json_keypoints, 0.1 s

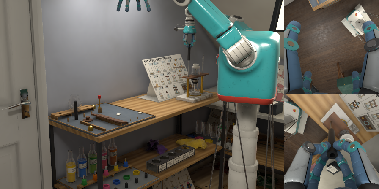R 426 -528 1227, 0 0 -100, -35 -94 0, 11, tips 0 -11 123, 13 0 123, 0 13 123, -12 0 123. L 503 239 1465, 0 0 -100, 0 -100 0, 126, tips 0 73 123, 73 0 123, 0 -73 123, -73 0 123. Base. Camera -138 1841 1493, 34 -91 -24, -94 -35 0
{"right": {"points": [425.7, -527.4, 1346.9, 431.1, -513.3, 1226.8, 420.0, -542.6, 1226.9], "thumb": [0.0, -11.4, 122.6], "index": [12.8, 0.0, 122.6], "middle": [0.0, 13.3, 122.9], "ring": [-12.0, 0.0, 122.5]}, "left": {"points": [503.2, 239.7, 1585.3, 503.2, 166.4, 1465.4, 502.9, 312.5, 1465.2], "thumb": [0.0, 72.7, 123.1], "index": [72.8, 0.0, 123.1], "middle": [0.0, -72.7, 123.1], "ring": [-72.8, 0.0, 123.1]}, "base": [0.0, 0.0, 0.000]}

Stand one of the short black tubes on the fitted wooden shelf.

{"right": {"points": [425.8, -527.8, 1341.5, 429.1, -519.0, 1221.4, 422.1, -537.7, 1221.5], "thumb": [0.0, -0.1, 116.3], "index": [-4.2, -2.0, 112.6], "middle": [2.0, -4.8, 112.9], "ring": [3.9, -2.0, 113.5]}, "left": {"points": [503.1, 239.7, 1585.4, 503.0, 166.5, 1465.5, 502.7, 312.6, 1465.3], "middle": [0.0, -72.8, 123.1]}, "base": [0.2, 0.0, 0.001]}
